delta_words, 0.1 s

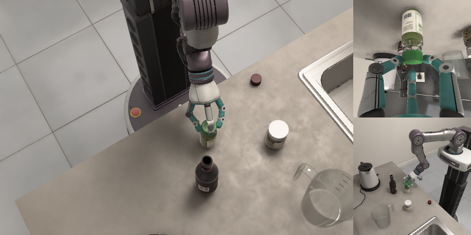R 21 1082 438, 12 74 -66, 92 -33 -21, 35, tips 0 -27 124, 24 14 124, -16 9 122. Camera 1195, -5 92 40, 100 6 0

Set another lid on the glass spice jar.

R right 0 tipaway 0 close 15t500502500i498499500m500499500
